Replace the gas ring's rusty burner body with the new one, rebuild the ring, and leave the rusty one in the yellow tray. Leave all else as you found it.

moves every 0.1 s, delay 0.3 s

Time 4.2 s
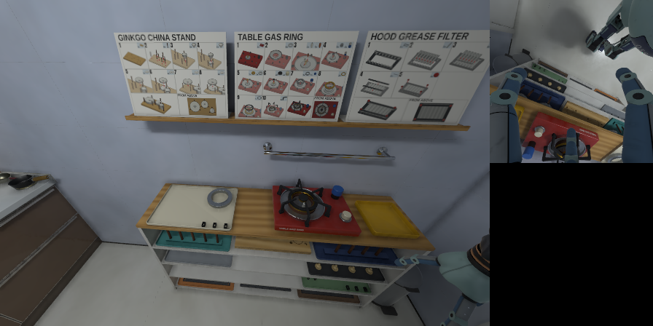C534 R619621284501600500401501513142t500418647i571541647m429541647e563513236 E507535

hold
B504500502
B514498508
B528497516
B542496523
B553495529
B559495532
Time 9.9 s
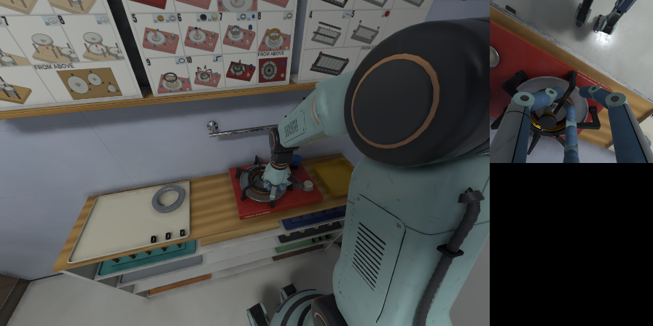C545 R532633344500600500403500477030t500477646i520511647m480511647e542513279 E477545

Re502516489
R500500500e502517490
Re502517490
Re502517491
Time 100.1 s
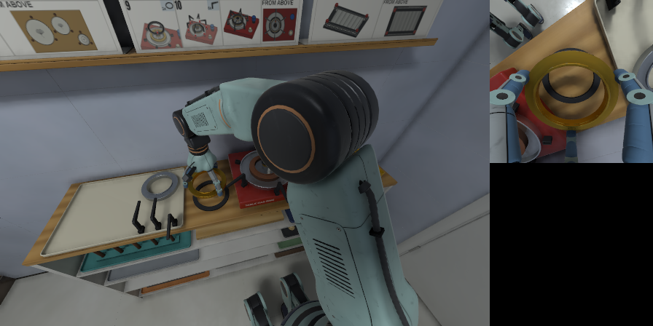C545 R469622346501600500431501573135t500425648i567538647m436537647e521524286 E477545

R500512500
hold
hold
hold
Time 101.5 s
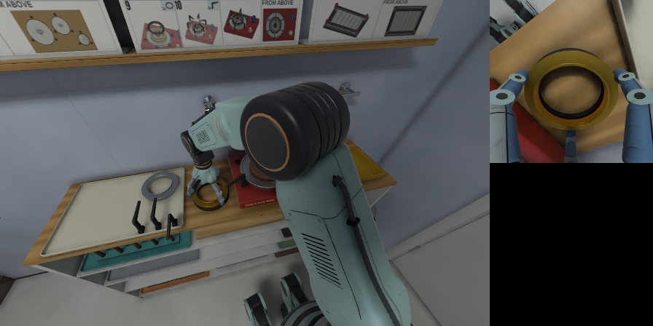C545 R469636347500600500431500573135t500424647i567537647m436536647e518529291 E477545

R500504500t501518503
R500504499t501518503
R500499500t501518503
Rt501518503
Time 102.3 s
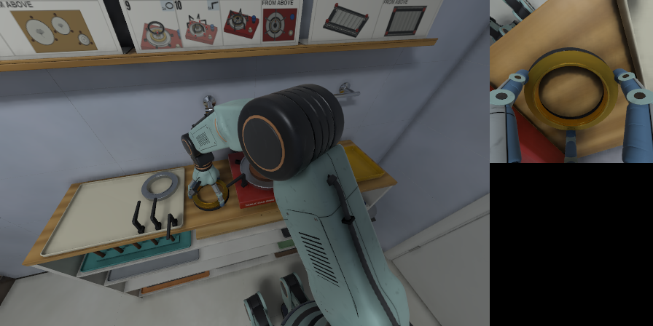C545 R469639347500600500431500573135t500424647i567537647m436536647e517530292 E477545

R500500499t501515503i480487504m520489503
Rt501506502i492495503m508495502
Rt500499500i501500500m499500500
Rt500497500i502502500m497501500
R500500500t500496500i504502499m496502500
Rt500489495i510507494m488508495
Ri508506496m490507496
Rt500494497i505504497
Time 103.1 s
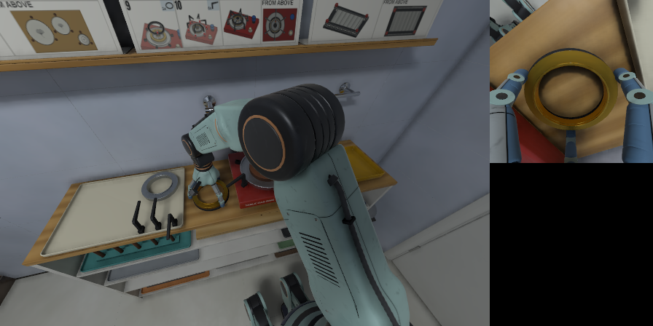C545 R469639347500600500431500573140t500421647i569538647m434537647e517529291 E477545

Ri501501499m498502499
hold
hold
hold
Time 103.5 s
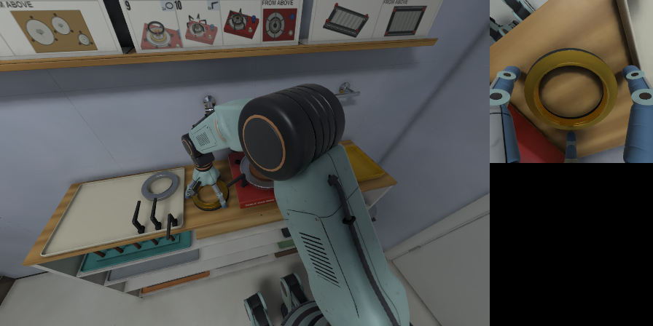C545 R469639347500600500431500573142t500411643i577544643m423544643e517529292 E477545

hold
R500490500
R500478500
R500470500
R500466500
R500466500
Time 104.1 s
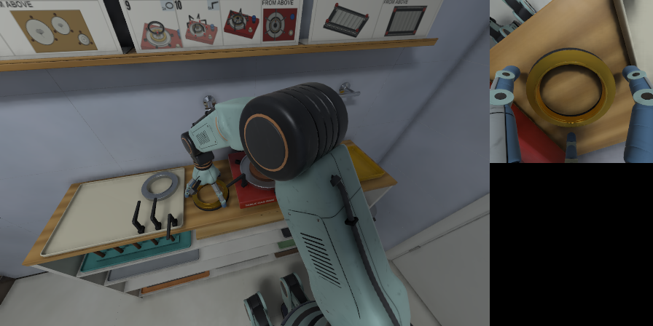C545 R469636347500600500431500573142t500411643i577544643m423545643e518529291 E477545

R500466500
R501466501
R504467502
R519476508
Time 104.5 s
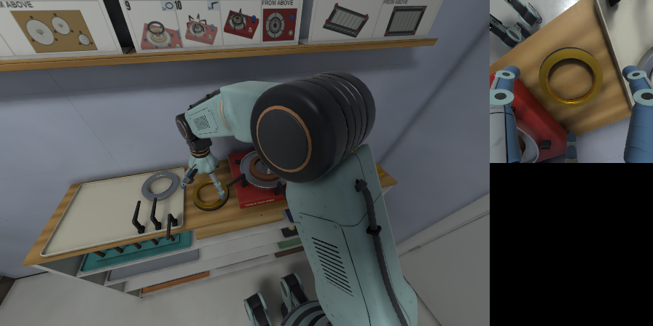C545 R469621347500600500431499573142t500411643i577544642m423545643e521525287 E477545

R536487515
R546494519
R548498520
R549500520
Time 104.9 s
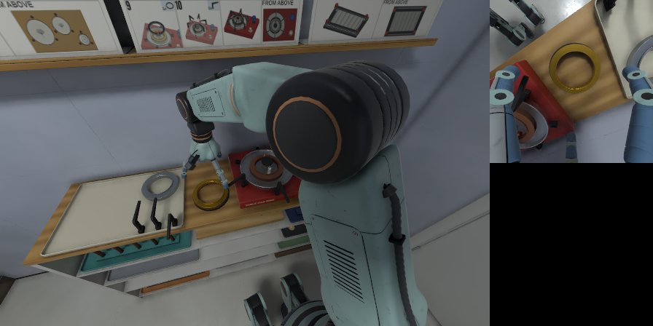C545 R474609349500600500431499573142t500411643i577544642m423545643e525521284 E477545

R549500521
R549500521
R549500520
R548502520
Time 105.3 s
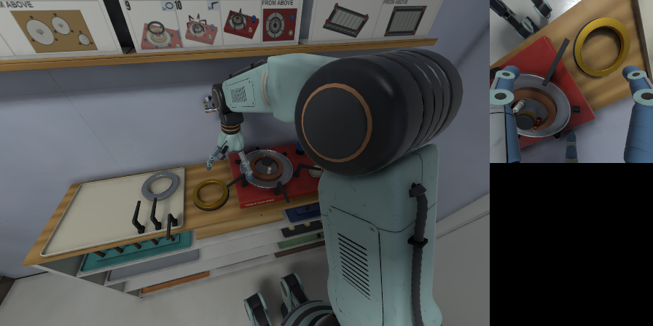C545 R496608358499600500431500573142t500411643i577544642m423545643e532519284 E477545

R546505519
R538508516501500499500
R527509512
R515506507
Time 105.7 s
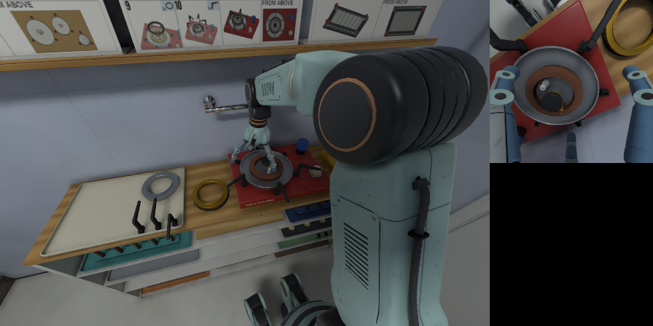C545 R517609366499600500431500573142t500411643i577544642m423545643e538519286 E477545

hold
hold
R500500500
R500501500
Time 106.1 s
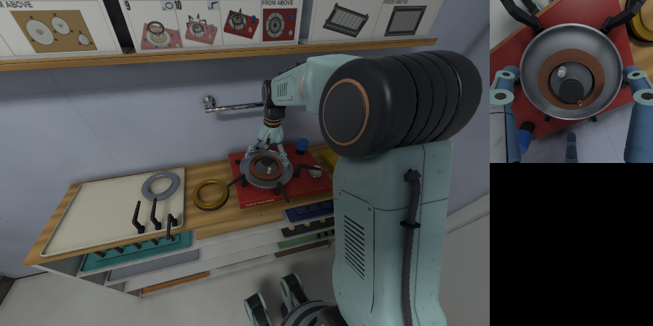C545 R527612371500600501431500573142t500411643i577544642m423545643e541520289 E477545

R500508500
R500517500500501499500
R500523500
R499525500
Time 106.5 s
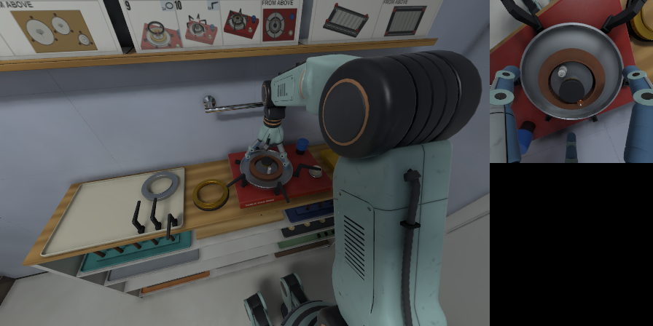C545 R527612371500600501431500573142t500411643i577544642m423545643e541520289 E477545

R499522500
R500518500t500506503i498499502m504497503
R500511500t500508504i496498503m506497504
R500505499t500506503i496498503m506497503
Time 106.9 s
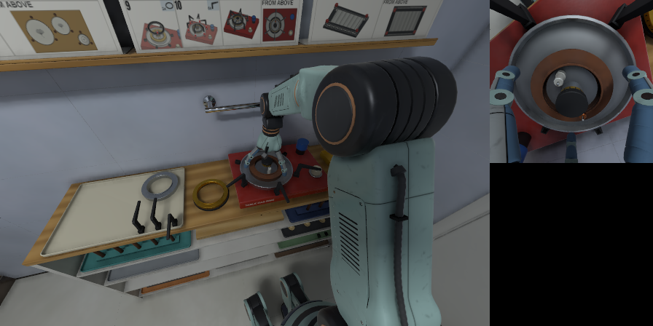C545 R527622371501600501432500573142t500411643i577544642m423545643e540522292 E477545

Ri495497503m506496502
Ri494497502m506497501
Rt500501500i495497501m505497500
Rt500503500i495498500m504498500
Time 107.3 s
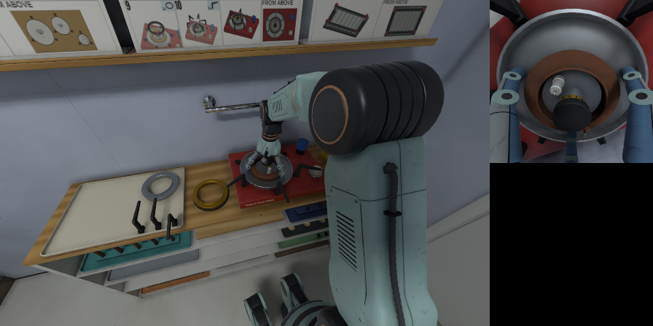C545 R527626371501600501432500573142t500418647i574542645m429541646e539524294 E477545

Rt500504500i500501500m499501500
R500500500t500504499m499501500
Rt500504500
Rt500504502i490494503m509495503
Rt500511504i481489505m518489504
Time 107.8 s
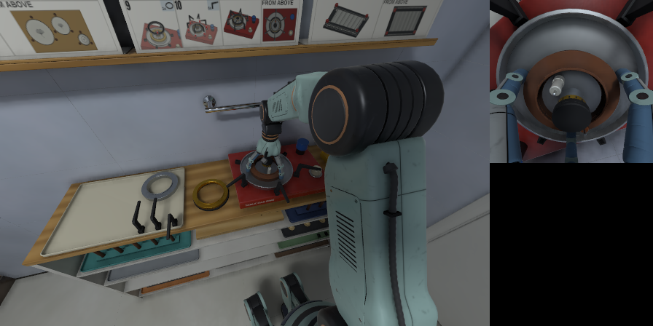C545 R527626371501600501432500573142t500422647i570540646m432539646e539524294 E477545

Rt500518504i473484505m526485504
Rt500519504
hold
hold
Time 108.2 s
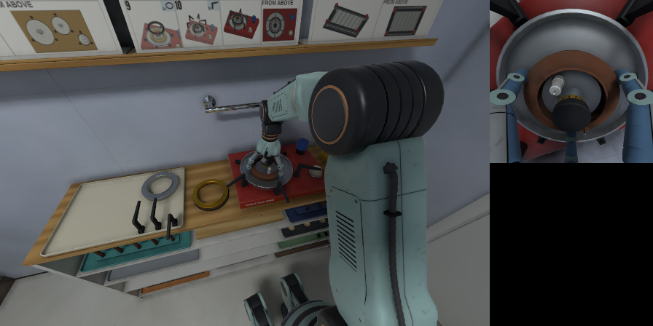C545 R527626371501600501432500573138t500423647i568539647m434538647e540524294 E477545

R501497500t500518503
R501492500
R500482500
R500473500
R501465501
R504464501
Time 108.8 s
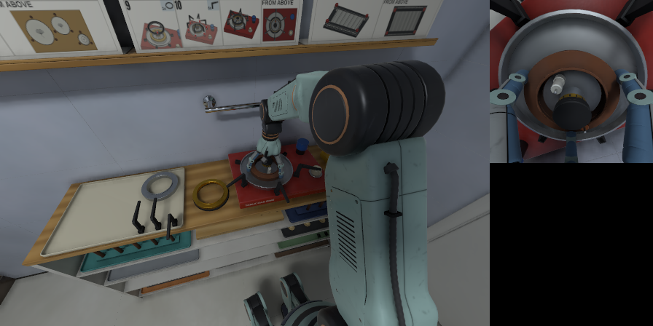C545 R527625371501600501432500573137t500424648i567539647m435538647e540523294 E477545

R519469502
R538478504
R550486508500499500500t500517503i475484504m524485503
R554494510
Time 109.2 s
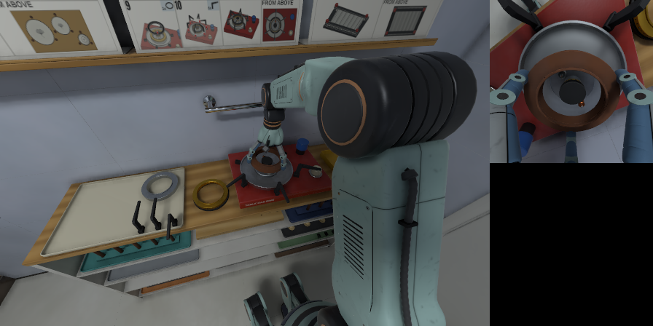C545 R528612371501600501432500573137t500424648i567539647m435538647e541520289 E477545

R554498511
R554499512
R555499512500500500500
R555500512
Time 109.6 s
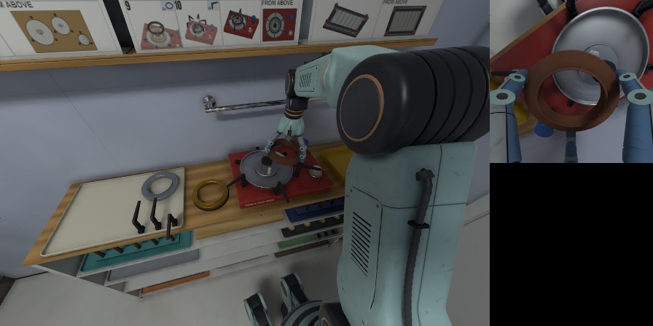C545 R547605374501600501431500573137t500423647i567538647m434537647e546520289 E477545

R554500511
R554501511
R554504510i477485505m524486504
R554509510500500500500
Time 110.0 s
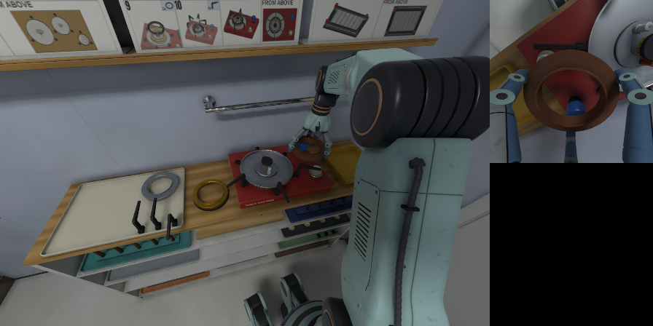C545 R571605378500600500431500573137t500423647i567538647m434536647e554523295 E477545

R551515510
R549522510
R548526509
R547526508500499499500
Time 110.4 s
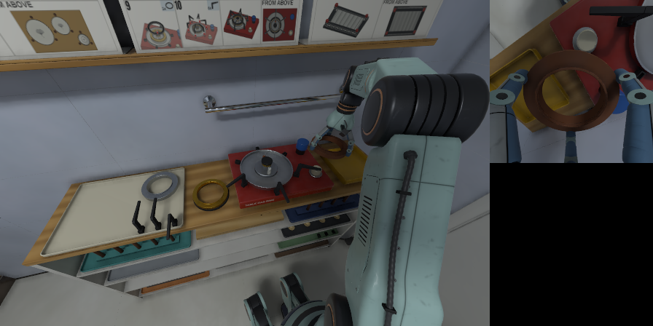C545 R594607383500600500431500572137t500423647i567538647m435537647e564530303 E477545

R547527509
R545527509
R537523507
R527518505
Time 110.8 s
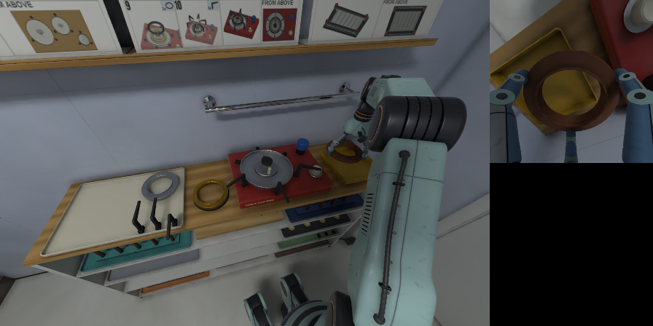C545 R616618386500600499431500572137t500423647i567538647m435537647e577541311 E477545

R515510503501500500500i476485504m523485503
hold
hold
R499499500
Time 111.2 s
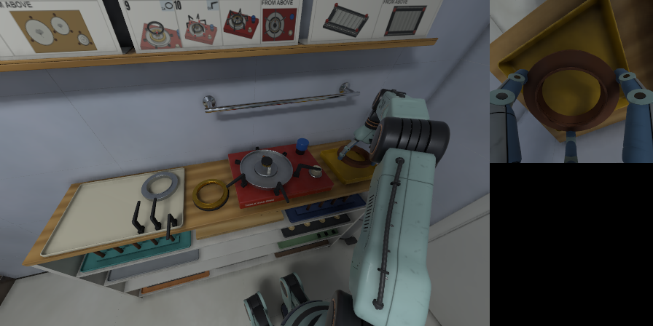C545 R632628389500600499430500572137t500423647i568538647m435537647e587555316 E477545

hold
R498506497500501499500
R495513494500502499500
R495516495
